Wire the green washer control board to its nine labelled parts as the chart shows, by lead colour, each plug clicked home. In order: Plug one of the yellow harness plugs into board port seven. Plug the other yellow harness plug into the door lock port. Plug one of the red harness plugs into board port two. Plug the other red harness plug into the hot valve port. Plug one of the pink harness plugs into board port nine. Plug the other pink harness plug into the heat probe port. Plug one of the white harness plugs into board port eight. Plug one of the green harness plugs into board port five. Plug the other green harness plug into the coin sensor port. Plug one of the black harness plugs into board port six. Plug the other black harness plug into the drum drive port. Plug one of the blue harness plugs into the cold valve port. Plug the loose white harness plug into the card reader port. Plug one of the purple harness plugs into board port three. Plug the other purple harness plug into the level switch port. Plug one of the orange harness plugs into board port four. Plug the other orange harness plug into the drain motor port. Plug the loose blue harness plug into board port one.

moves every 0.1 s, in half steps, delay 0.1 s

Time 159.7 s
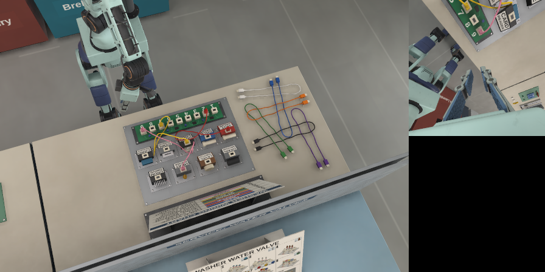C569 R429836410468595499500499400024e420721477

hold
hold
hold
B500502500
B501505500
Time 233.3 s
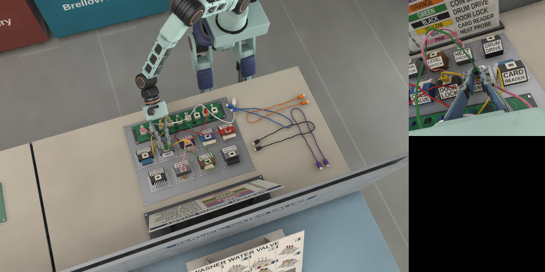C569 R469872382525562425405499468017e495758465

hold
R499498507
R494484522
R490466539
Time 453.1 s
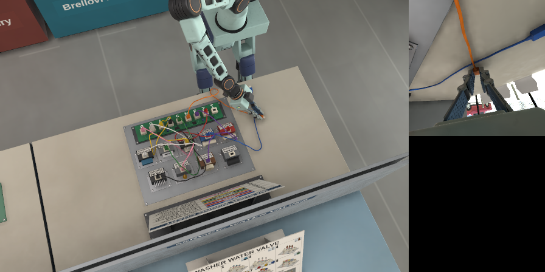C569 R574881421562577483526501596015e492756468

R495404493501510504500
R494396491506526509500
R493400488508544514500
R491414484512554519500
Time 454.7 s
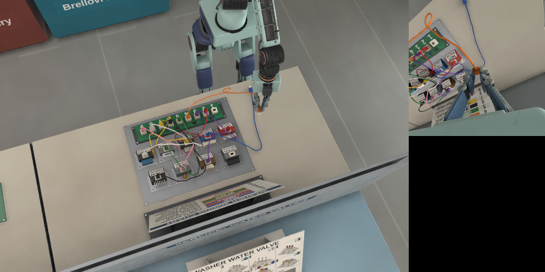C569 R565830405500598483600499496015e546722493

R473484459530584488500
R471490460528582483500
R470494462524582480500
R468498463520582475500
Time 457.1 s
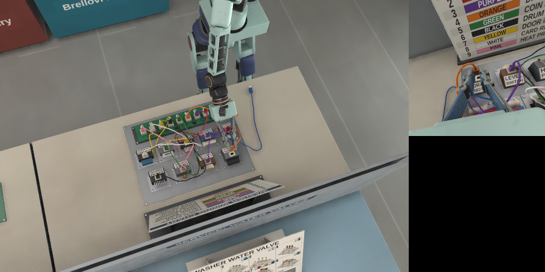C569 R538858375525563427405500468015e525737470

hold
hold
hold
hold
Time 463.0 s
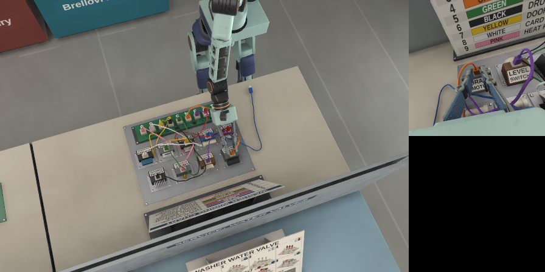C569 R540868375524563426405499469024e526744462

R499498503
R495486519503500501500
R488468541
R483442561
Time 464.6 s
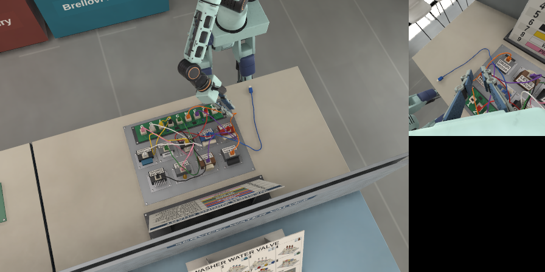C569 R535840408556582488481499402024e522729483

R517488547499404524500
R519488548494402524500
R519490548491404521500
R522492549486404519500
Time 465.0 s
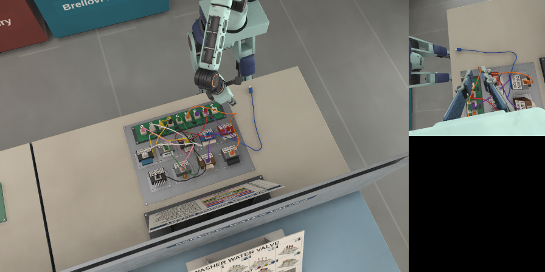C569 R539837419536591521551500414024e528730479

R522496549483404516500
R522496549479404513500
R520496546478406509500
R520498546476406505500
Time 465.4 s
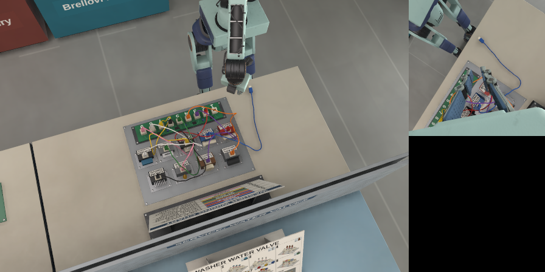C569 R543836429509597523595499469024e536725487

R520500546477408501500
R518504545477408496500
R516506541477408490500
R516506535481410486500
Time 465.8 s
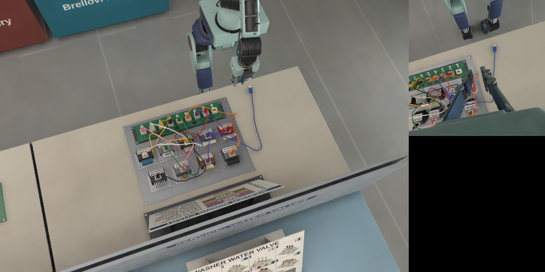C569 R547836439498600506593499538024e541719506

R515506533483412485500
R514508529484416483500
R512510525487416479500
R514512520491414478500
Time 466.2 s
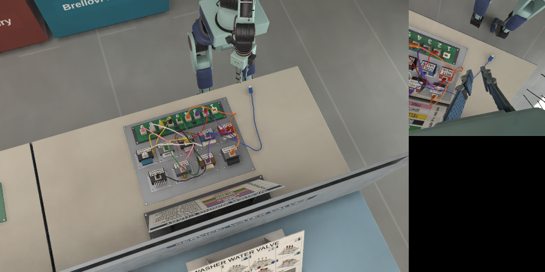C569 R550838446510599496551499586024e544717520

R516516517495408476500
R519520516500406474500
R520522512502406473500
R521526509507406474500
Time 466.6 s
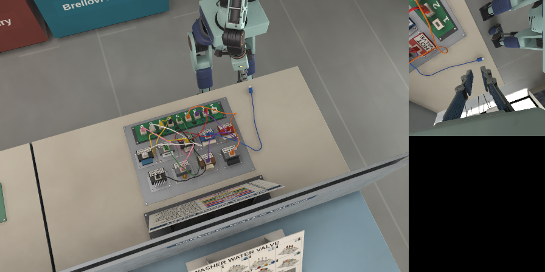C569 R554842450528596507484497599024e542717514

R521528509510406477500e462530393
R526534505515406477500
R527538502518406480500
R531546503519406484500
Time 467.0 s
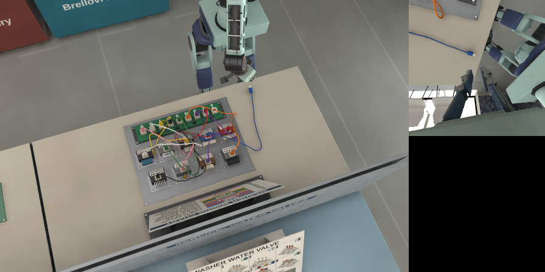C569 R559848451529588538423498564024e534724491

R531554503521410487500
R529564503520420492500
R527570502516432498500
R519572503510456498500
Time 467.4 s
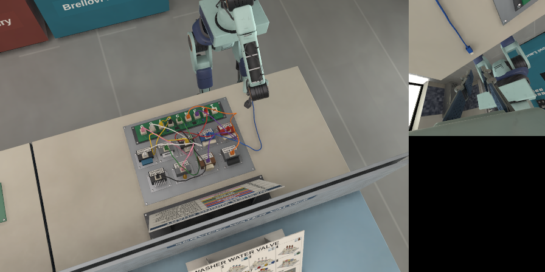C569 R565861452503578563400500505024e536740464

R512566504504478500500
R503550503
R503534501
R500516500
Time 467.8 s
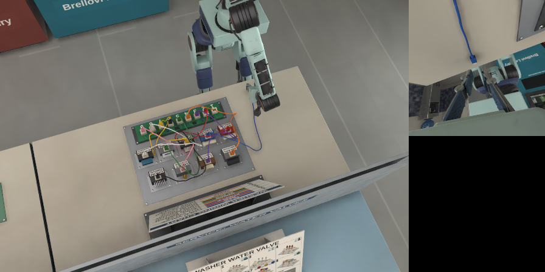C569 R568874452492575565401499488024e542752452

R500504500
hold
hold
R500502500
R501508497499498498500
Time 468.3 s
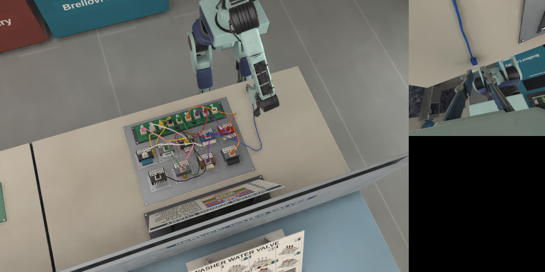C569 R568875452492576565401499489024e542753452

R501512497
R501512497500498500500
R501510497500498500500
R501510497
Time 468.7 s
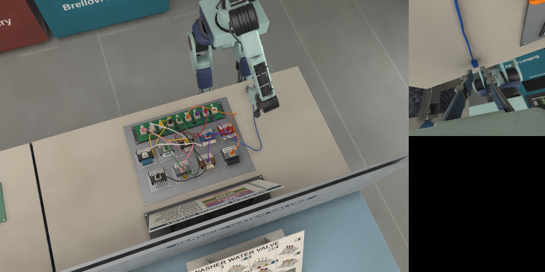C569 R568877452492576565401500488024e542754450

R502510499498498501500
R500512500
R500512500
R500510500
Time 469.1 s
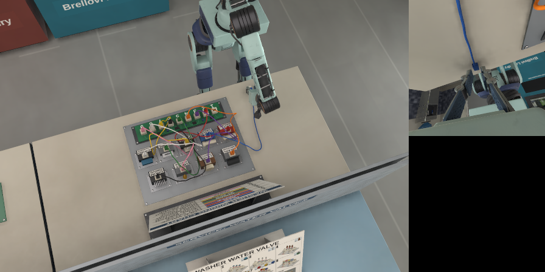C569 R568879452491576564401500486024e543756449

R502510499e491508495
R500510500e486512493
R500508500e487510494
R500506500
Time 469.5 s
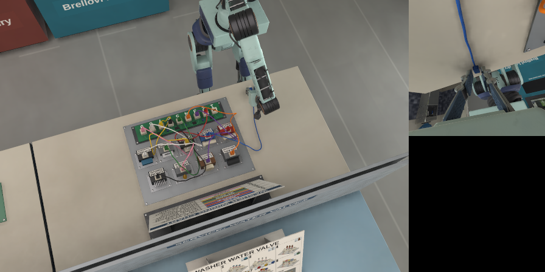C569 R568882452491576564401500486024e542758448

R500504500
R500504500
R500504500
R500506500
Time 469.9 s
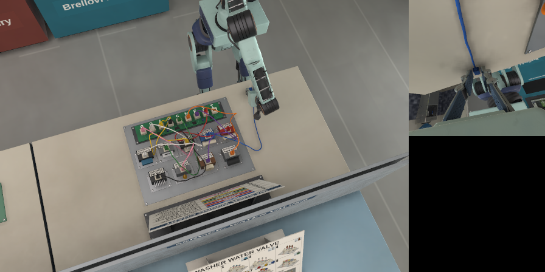C569 R568883452491576564401500487024e541759447

hold
R500500500
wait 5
R500500500500500500490
R500500500500500500476
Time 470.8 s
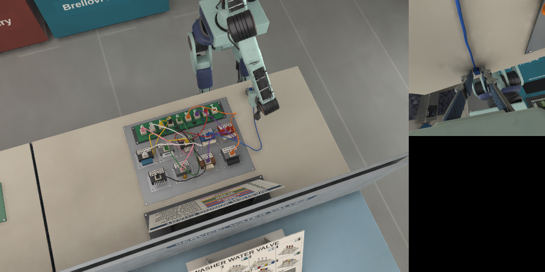C569 R568883452491576564401500487024e541759447

hold
hold
hold
hold
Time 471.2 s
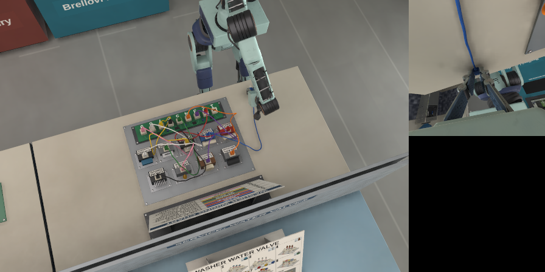C569 R568883452491576564401500487015e541759448

R499492498
R499472498
R499446496
R498420494499502498500
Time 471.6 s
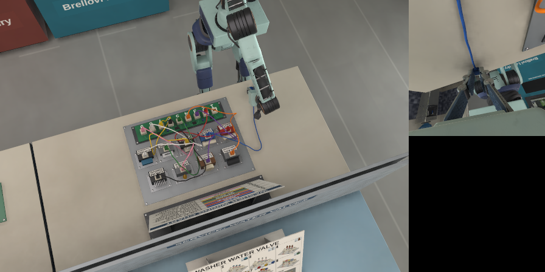C569 R568879451491577564401500487015e541757449

R496400489497508499500
R490386480491518499500
R486380471485532500500
R481380462477548503500
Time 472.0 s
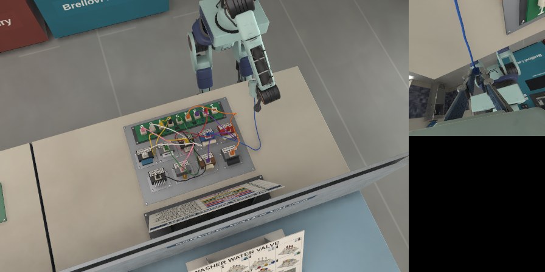C569 R567856448498581559400500496015e537743460

R477388453472560505500
R473398448468570511500
R473414448465574516500
R474430450466576522500
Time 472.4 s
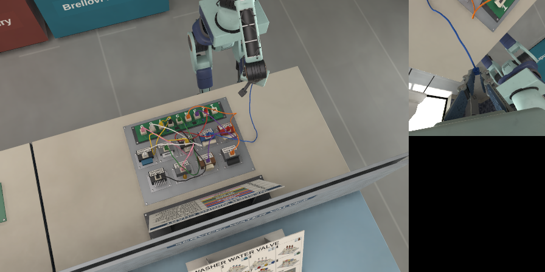C569 R562833438516592535409499542015e535726485

R471446455469574525500
R473460459473574530500
R473470464477574533500
R471478466482574537500
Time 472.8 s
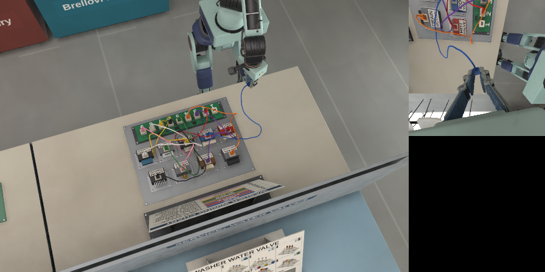C569 R556822428508600506446499584015e540719504

R472488472489572537500
R471500475494570539500
R467508481499572541500
R464516484504574542500
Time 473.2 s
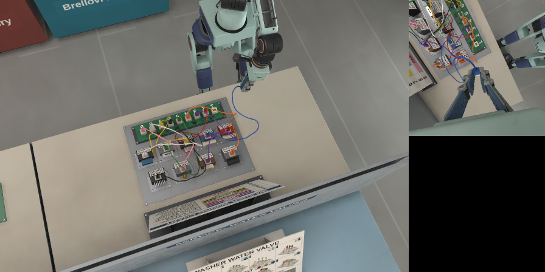C569 R549820423481598501497498600015e543719503

R461524488507574540500
R460534490514574540500
R455546494519576538500
R452560498524574533500
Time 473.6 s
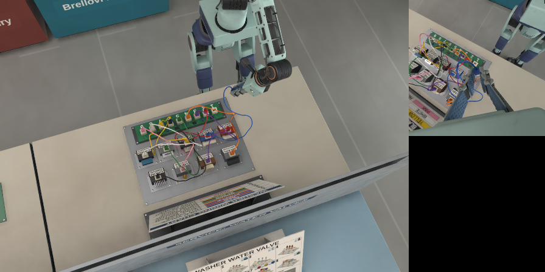C569 R541826420459588526552499585015e545727482

R450576505529572529500
R452596508531570524500
R455606507528560517500
R466602507519542510500
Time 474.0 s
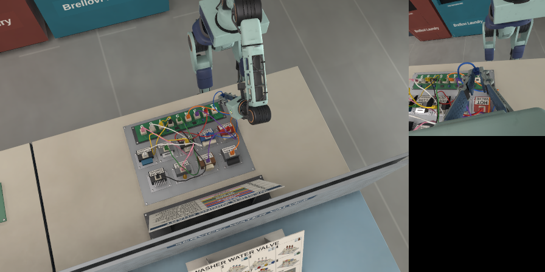C569 R530844421467569564589499546015e545749455

R478592509509524505500
R490574506
R496556501498500501500
R498538501
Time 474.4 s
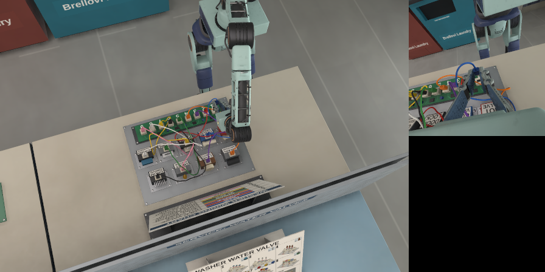C569 R526862422476563573595500532015e541766443

R500524500500500500500
R500510500
hold
hold
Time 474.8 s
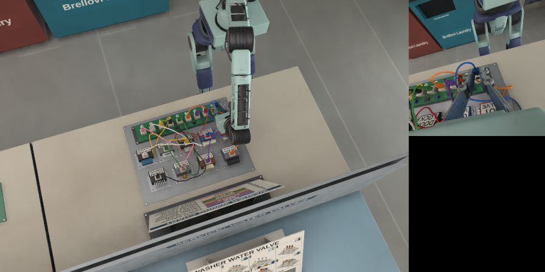C569 R526866422475563573595500532015e541770442

hold
R497506499
R495512498
R493514499501498502500
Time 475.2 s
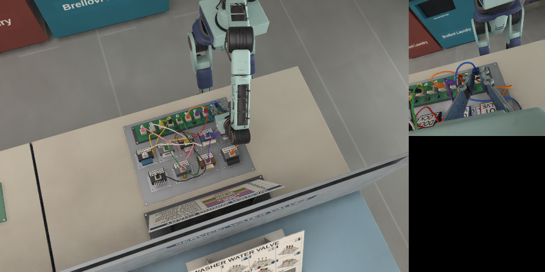C569 R526867422475563573595500532015e541770442

R495512498499498503500
R497508499
hold
hold
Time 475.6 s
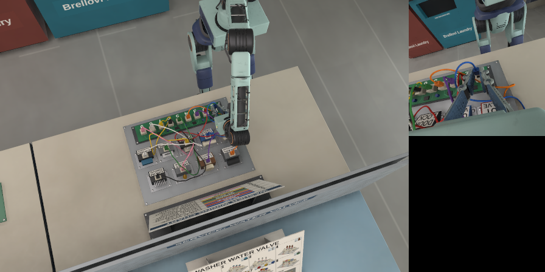C569 R525869422474563573594501533015e541772441

hold
hold
R501502497503500501500
R501504497
R501506497
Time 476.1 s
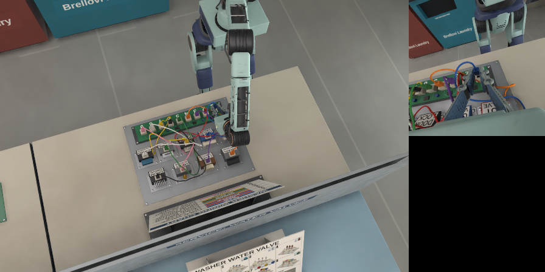C569 R525870421474563573595501533015e541772441

R502506499
R502506499
R501506502
R499506503
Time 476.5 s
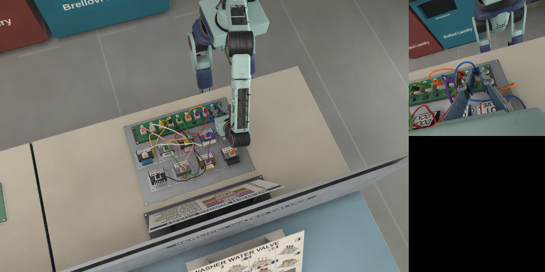C569 R525871421474562574594501533015e541774440

R496504501
R497502499500502500500
R499502498
hold
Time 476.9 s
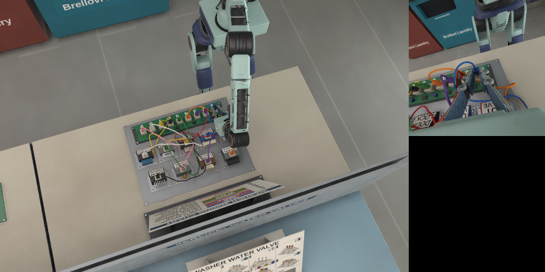C569 R525872421474562574595501532015e541774440

R502502499
R503502501
R501504502
hold
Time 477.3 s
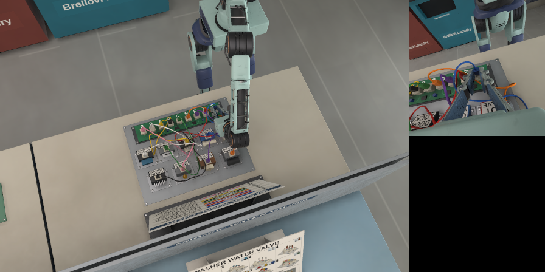C569 R525872421474563574595501532015e541775440

R498504501
R498506501
hold
hold
hold
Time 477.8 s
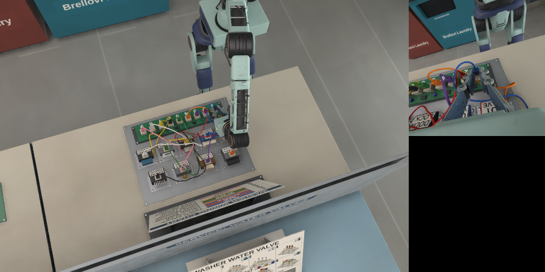C569 R525872421474562574595501532015e541775439

R500506500
R500510500
R500512500
R500512500
R499512503
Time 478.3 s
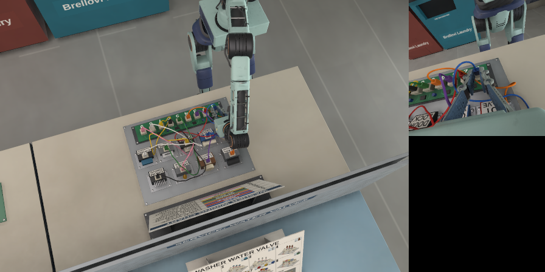C569 R525873421474562574595501532015e541776439

R499514503
R499516503
R501518502
R500516500
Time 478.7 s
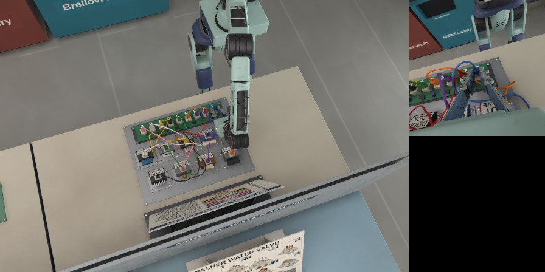C569 R525874421474562574595501532015e541777439

R500516500
R500520500
R501524502
R499528503
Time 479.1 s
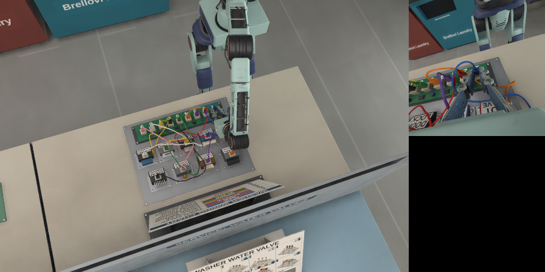C569 R525874421474561575595501532015e541778438

R499502498500500500500
R500502500497500499500
hold
R500502500
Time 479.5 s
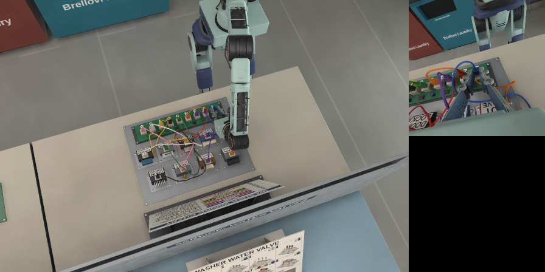C569 R525874421474561575595501532015e541778438

hold
hold
R500502500500500500510
R500502500497500499509
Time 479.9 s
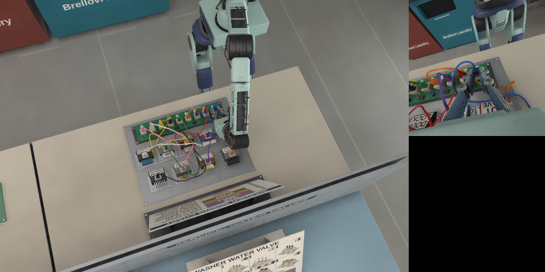C569 R525874421474562574595501532015e541777439

hold
hold
hold
R504490488
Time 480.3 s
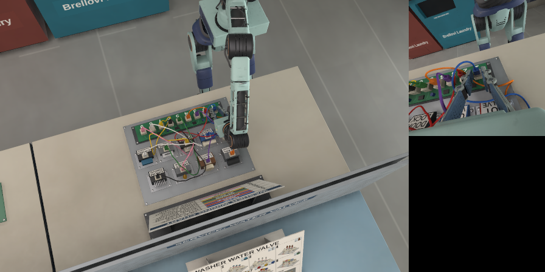C569 R525875421474563574595501532024e541776439

R510474470
R510446466500498500500
R503416471500498500540
R492392475492494497540
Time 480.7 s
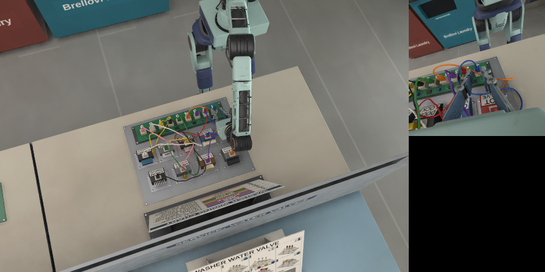C569 R526866416474563573595501533024e542776439

R479384474485488495540
R461386468477478490540
R444394458470470484540
R425412448461464477540
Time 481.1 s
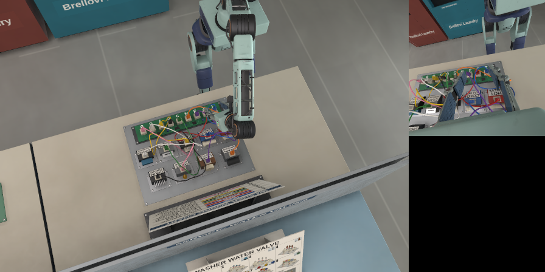C569 R520842409470574560590501544069e541760447

R414434440457458472540
R414464440460458469534
R422492445465462471500
R446514461475474480500
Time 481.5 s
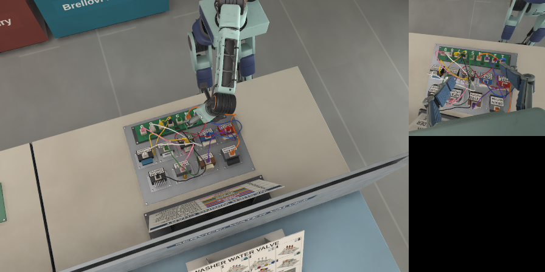C569 R503829397475593527573500568124e531743461

R470524478487486488500
R489522489493494494500
hold
hold
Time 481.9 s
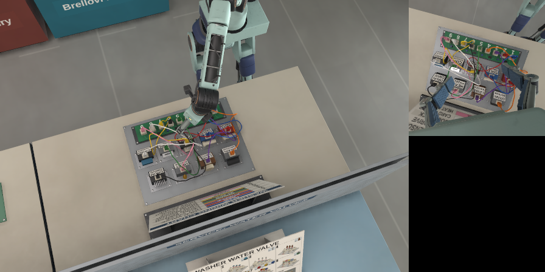C569 R496833392481597516566500575125e524742464

hold
hold
hold
hold
